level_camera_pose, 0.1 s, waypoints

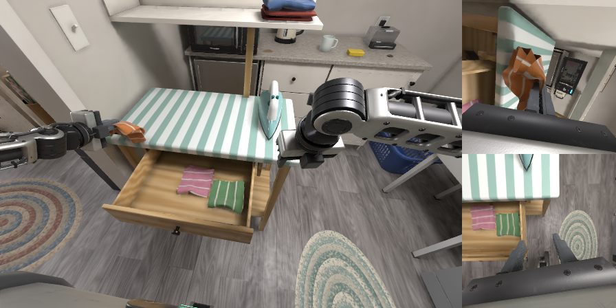R 156 337 270, 4 95 30, 100 -5 3, 54. L -400 376 471, 13 43 89, 7 -90 43, 3. Base. Head 9 49. Camera 1355, 0 75 66, 100 0 0
R539584317504595530600495503054 L400594368513543589507410543003 B500500500 E500500

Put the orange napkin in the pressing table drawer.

L406593363513539591506408538004 B501500500 E500499
